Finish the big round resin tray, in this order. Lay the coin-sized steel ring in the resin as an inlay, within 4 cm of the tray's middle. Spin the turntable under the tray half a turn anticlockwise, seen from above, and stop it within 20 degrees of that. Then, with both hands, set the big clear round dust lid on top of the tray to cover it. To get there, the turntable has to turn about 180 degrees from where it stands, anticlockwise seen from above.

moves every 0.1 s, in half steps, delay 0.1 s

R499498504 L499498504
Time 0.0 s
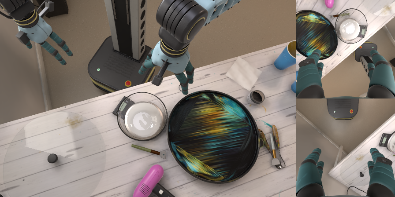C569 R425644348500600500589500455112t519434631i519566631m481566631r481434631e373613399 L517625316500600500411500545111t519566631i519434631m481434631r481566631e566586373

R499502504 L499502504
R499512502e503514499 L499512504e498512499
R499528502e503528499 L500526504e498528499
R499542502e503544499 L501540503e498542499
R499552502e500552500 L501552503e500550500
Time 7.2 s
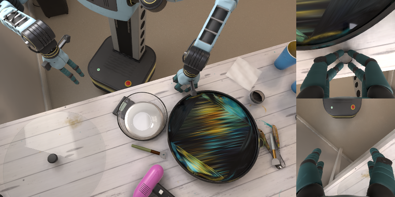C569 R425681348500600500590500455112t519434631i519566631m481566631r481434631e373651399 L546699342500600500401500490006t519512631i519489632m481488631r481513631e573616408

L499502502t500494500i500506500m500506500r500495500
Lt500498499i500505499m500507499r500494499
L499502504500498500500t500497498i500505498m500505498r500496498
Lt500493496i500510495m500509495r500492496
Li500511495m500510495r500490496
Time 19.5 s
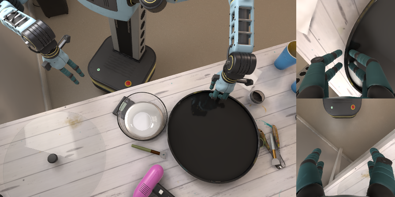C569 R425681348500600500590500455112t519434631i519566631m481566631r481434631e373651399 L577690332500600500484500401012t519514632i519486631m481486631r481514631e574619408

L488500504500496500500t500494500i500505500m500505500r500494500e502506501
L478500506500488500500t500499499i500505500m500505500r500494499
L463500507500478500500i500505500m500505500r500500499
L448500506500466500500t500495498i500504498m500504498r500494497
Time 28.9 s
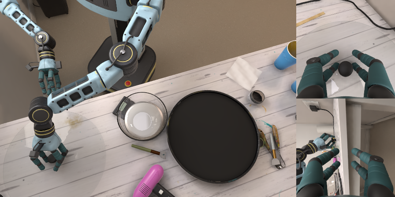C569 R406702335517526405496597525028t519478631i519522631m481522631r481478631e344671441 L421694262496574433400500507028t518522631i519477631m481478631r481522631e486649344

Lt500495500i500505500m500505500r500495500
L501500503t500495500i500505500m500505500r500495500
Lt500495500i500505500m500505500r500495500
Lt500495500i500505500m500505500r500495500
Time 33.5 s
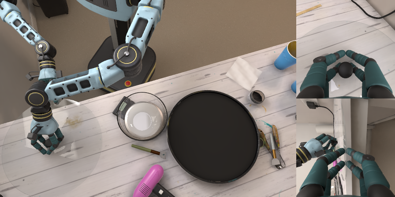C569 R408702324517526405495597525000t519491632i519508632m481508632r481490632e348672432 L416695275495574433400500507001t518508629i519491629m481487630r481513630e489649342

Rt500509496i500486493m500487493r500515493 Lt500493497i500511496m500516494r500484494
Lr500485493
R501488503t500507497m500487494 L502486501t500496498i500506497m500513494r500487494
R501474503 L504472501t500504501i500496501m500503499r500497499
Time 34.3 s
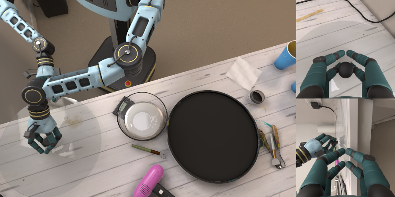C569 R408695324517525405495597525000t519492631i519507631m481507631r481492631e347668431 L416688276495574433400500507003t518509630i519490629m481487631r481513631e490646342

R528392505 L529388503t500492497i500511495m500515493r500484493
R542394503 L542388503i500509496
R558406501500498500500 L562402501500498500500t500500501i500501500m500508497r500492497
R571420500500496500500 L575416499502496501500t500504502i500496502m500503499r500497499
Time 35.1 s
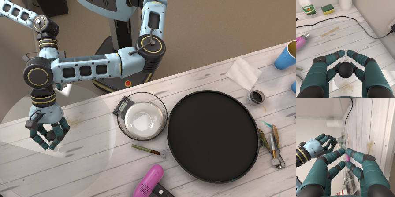C569 R427665324519526405495597525000t519492631i519507631m481507631r481492631e352652417 L436658276496574433400500505002t518509630i519491629m481487630r481513631e508634340

R630492514497488501500e573498434 L652488518502488501500
R628496518497486501500 L654492524502484501500t500496499i500506498m500513495r500487495
R621498519500482500500 L652496527503482499500t500503501i500495501m500503499r500497499
R614498521498478499500 L649496530503478499500t500504501
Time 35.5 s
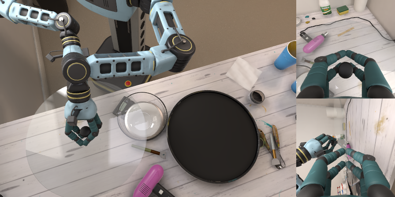C569 R450663326525525406493597524000t519492631i519507631m481507631r481492631e365651405 L462655278500574432400499499000t518506628i519494628m481488630r481512630e530635343

R607498523498476499500 L647496536503476499500t500503501i500496501
R603500523498474499500 L647496540501472498500t500499500i500502499m500508497r500492497
R600500524499470497500 L648496545501470498500t500494497i500509496m500514494r500486494
R596500524499468497500 L646496549503468499500t500492496i500511495m500516493r500484493
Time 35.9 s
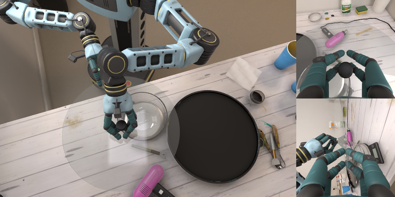C569 R471663329537524410490597522000t519492631i519507631m481507631r481492631e376652398 L489655284510574433401499485003t518509630i519490629m481487630r481513631e550638352

R591500525498466499500 L643498556503464499500t500494497
R587500525498464499500r500513495 L643500562503462499500t500500501i500501500m500508497r500492497
R584502526498462499500 L639500567503460499500t500504502i500495502m500503499r500497499
R582504528499460497500 L636502570503460499500
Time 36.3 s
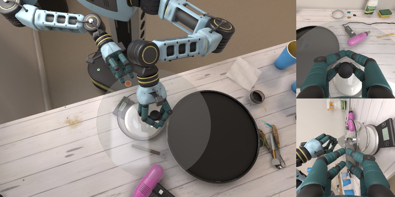C569 R489663333555523420486597519000t519492630i519507631m481507631r481493631e384651395 L516655293523574437406499465000t518507628i519494627m481487630r481512630e564640366

R581504529497460497500 L633502578503460499500t500501500i500498501m500505498r500495498
R578504531497460497500e523498496 L629502583503460499500t500495499i500506498m500512496r500489496e541524593
R579502535499462497500 L625500587503460499500t500492496i500511495m500516493r500484493
R577500539498464499500 L618500589502464501500t500493497r500485493
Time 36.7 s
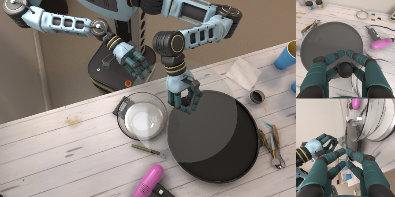C569 R505664338573521435484598514000t519492630i519507631m481507631r481493631e390651394 L541656306537574444417500444001t518508629i519491629m481487630r481513631e574643383

R574498542498470499500 L606500586502468501500t500497498i500506497m500513494r500487494e522506603
R569500542499476497500 L593498581503474499500t500504502i500496502m500503499r500497499
R558508540499480497500e530500499 L576504570501478498500e508474602
R547520533500484500500e537512499 L561516558501484498500t500503501e498478594
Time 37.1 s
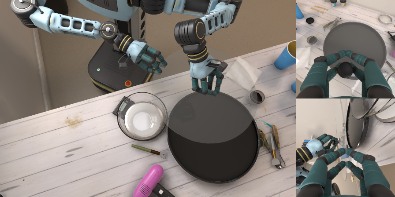C569 R519664346585520451482598510000t519492630i519507631m481507631r481493631e398649392 L561657321547574453430499429000t518507629i519494628m481487630r481512630e579646402

R535536525500488500500e532526502 L545532545501488498500t500498499i500502499m500509497r500492497
R526550517500492500500 L534548533502490501500t500494497i500509496m500514494r500486494
R513564505500494500500 L521562517502492501500t500492497i500511495m500516493r500484493
R504570495 L507568503
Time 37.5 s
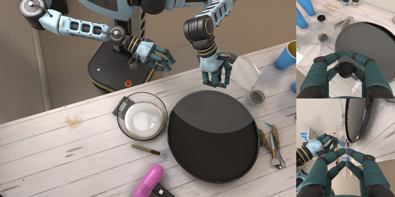C569 R527670350589520458482598508000t519492631i519507631m481507631r481493631e404653392 L571662329552574457436500423000t518507629i519493629m481487630r481513631e578644417

R495570485500498500500 L497564492t500499500i500501499m500508497r500492497
R489562479 L489558483500498500500t500504501i500495501m500503499r500497499e505502483
R487552478 L488548480
R490542481 L490540481t500502501i500498501m500505499r500495499
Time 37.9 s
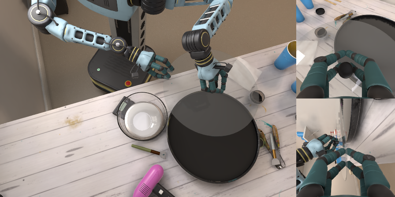C569 R527683348590520460482598508000t519492631i519507631m481507631r481493631e405662394 L572675328553574458438500422000t518507629i519493628m481487630r481513631e578643418

R492532486 L494528487t500496499i500506498m500511496r500488496
R494524493 L496520494t500492497i500511495m500515493r500484493
R494514498 L496510499
Lt500496498i500506497m500513494r500487494
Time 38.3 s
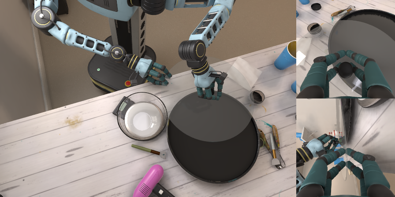C569 R526689345590520460482598508000t519492631i519507631m481507631r481493631e406666395 L570682325553574459438500421000t518507629i519494628m481488630r481513631e578643414

R497500501 Lt500504501i500495502m500503499r500497499
hold
hold
Lt500498499i500502499m500508497r500491497
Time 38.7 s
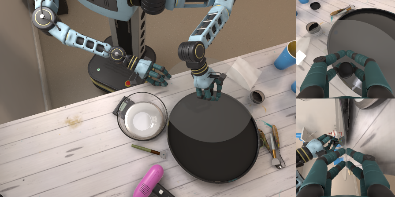C569 R525690344589520460482598508000t519492631i519506631m481507631r481493631e406666396 L570683324553574458438500421001t518509629i519492629m481487630r481513631e579643414

L499498502t500493498i500510496m500514495r500485494
Rm500486493r500513494 Lt500492497i500511495m500515494r500484493
R497498503
Lt501500500i500501500m500507497r500492497
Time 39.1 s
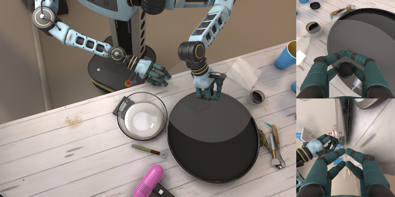C569 R525690344589520460482598508000t519492631i519506631m481507631r481493631e406666395 L570683324553574458438500421000t518506629i519494628m481488630r481512630e579643414

Lt500504501i500496501m500503499r500497499
hold
Lt500502501i500498501m500504499r500495499
Lt500496499i500506498m500510496r500488496
Lt500492497i500511496m500515494r500484493
Lr500484493
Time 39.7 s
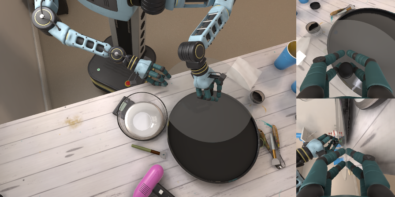C569 R525690344589520460482598508000t519492631i519506631m481507631r481493631e406666395 L570683324553574458438500421001t519509630i519492629m481488630r481513631e579643414

Rt500505498i500490496m500489495r500510496 Lt500497499i500504498m500510496r500489495
R499496504t500502500i500497499m500496499r500503499 L499498502t500503501i500495501m500502499r500497499
R497494503t500499500i500501500m500501500r500499500 L500498500
R489494506t500497500i500503500m500503500r500497500 Li500496501r500496499
R480496512t500495499i500505499m500505499r500495499 L501498498t500498499i500503499m500509497r500490497
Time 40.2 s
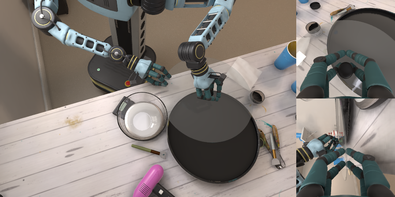C569 R525690345589520460482598508000t519491631i519507632m481508632r481491632e406666395 L570683324553574458438500421000t519508630i519492629m481487630r481513631e579643414

R467496517t500491499i500510499m500509499r500491499 L502498490t500493497i500511496m500515494r500485494
R455494523t500494500i500508500r500493499 L502498477r500485494
R440492528m500505500 L505496459
R432492531 L508496445t500501500i500499500m500506498r500495498
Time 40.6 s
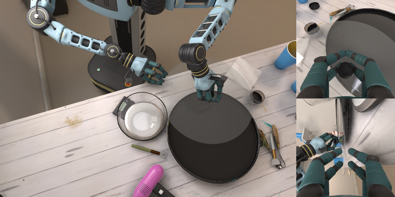C569 R520689347589520459482598508016t519483630i519515631m481515631r481484631e400667396 L571683322553574459438500421000t519506629i519494628m481488630r481512630e579642412

R429492533 L511496433t500503501i500495501m500503499r500497499
R435490530 L509496428t500503501
R447490526 L506496425t500501500i500499500m500506498r500494498
R460492521 L503496426t500495498i500507497m500512495r500488495e490508432
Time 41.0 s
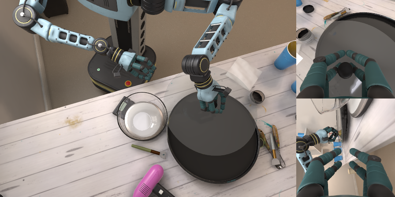C569 R508688352589520459482598508018t519483631i519517631m481517631r481483631e386667398 L573683311553574459438501421001t519509629i519491629m481487630r481512631e578642401

R475496514 L501496427t500493497i500511495m500516493r500485493
L500496429i500510496m500515494
R497498503 L497496437t500498499i500504499m500511496r500490496
L495496447t500503502i500495502m500503500r500498500
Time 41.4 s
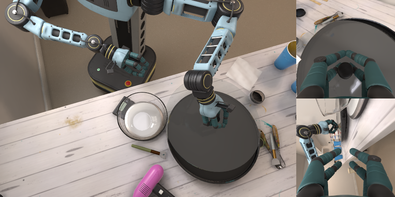C569 R502687355589520459482598508018t519483631i519517631m481517631r481483631e381666400 L573683297553574459438501421000t519506628i519494627m481488630r481511630e576643389

L494496461t500504502
L496496471t500503501
Lt500498498i500504498m500510496r500491496
Lt500492496i500511495m500516493r500485493
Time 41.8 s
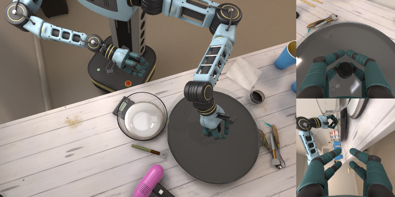C569 R502687355589520460482598508018t519483631i519517631m481517631r481483631e381666400 L573683288553574459438501421003t519509630i519490629m481486631r481512631e574643381

hold
hold
Lt500501501i500499501m500505498r500495498
Lt500504502i500495502m500503499r500498499
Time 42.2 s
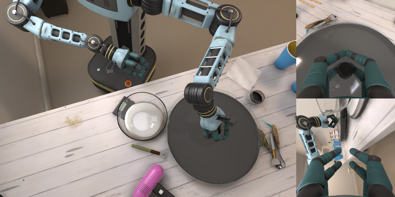C569 R502687355589520460482598508018t519483631i519517631m481517631r481483631e381666400 L573683287553574459438500421000t519506628i519494628m481488630r481511630e573643381

hold
L499496502m500503499r500497499
Lt500508502i500491502m500495501r500505501
Lt500522503i500478503m500481502r500519502
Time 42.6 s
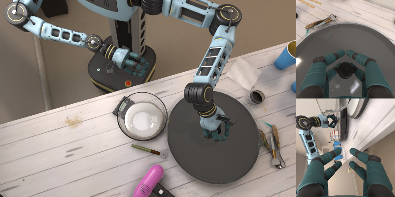C569 R502687355589520460482598508018t519483631i519517631m481517631r481483631e381666400 L573683287553574458438500421003t519510630i519490629m481487630r481513630e573643381

Lt500527502i500469502m500472501r500529501
Lt500526499i500473500m500474500r500526500
L499498504i500483499
L497496503t500508499
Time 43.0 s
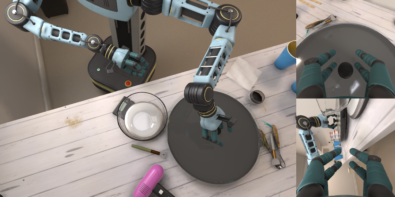C569 R502687355589520460482598508018t519483631i519517631m481517631r481483631e381666400 L573683287553574458438500421054t519535632i519465632m481465632r481535632e573643381

hold
L496492505
L490482509
L483468517
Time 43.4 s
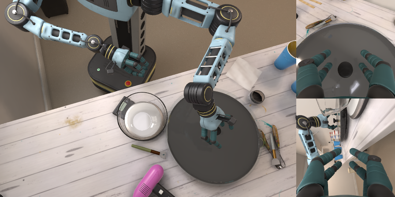C569 R502687355589520460482598508018t519483631i519517631m481517631r481483631e381666400 L573682287553574459438500421069t519543631i519457631m481457631r481542631e573643381

L471446525
L462424532
L458406535
L459400533
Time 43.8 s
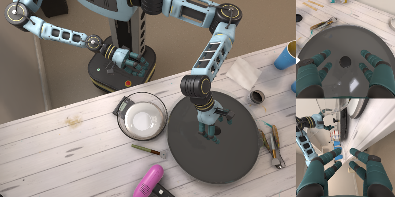C569 R502687355589520460482598508018t519483631i519517631m481517631r481483631e381666400 L568674291553574458438500422070t519543631i519457631m481457631r481543631e574643382

L468412528
L474430522
L484458513
hold
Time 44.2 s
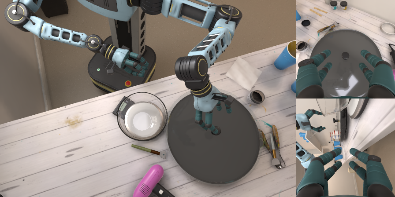C569 R502687355589520460482598508018t519483631i519517631m481517631r481483631e381666400 L562658296553574458438500422070t519543631i519457631m481457631r481543631e573642379

hold
hold
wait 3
L497498503
hold
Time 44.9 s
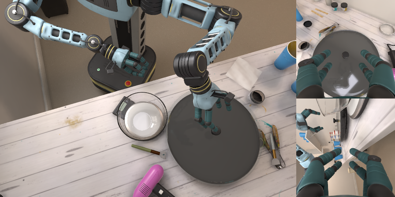C569 R502687355589520460482598508018t519483631i519517631m481517631r481483631e381666400 L561656296553574459438500421070t519543631i519457631m481457631r481543631e572642378

hold
hold
hold
hold
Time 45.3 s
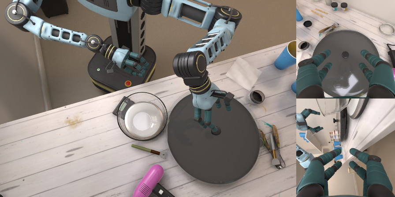C569 R502687355589520460482598508018t519483631i519517631m481517631r481483631e381666400 L561656296553574459438500421070t519543631i519457631m481457631r481543631e572642378

hold
hold
hold
hold
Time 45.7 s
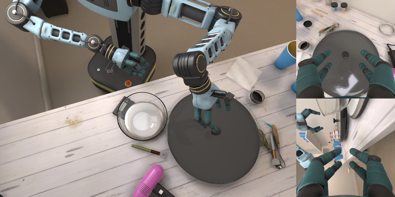C569 R502687355589520460482598508018t519483631i519517631m481517631r481483631e381666400 L561656296553574459438500421070t519543631i519457631m481457631r481543631e572642378

done
